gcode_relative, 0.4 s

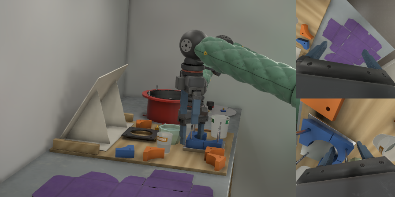R 704 -144 50, -1 0 -100, 93 37 -1, 69. L 824 198 234, 0 0 -100, 0 100 0, 110. Base. Camera 1236 1571 576, -20 -96 -21, -98 19 7

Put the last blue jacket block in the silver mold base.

T1 G91 G1 X6.1 Y2.1 Z63.7 A-0.1 B0.1 C-1.5 S68.9
T2 G91 G1 X-0.3 Y-0.3 Z0.3
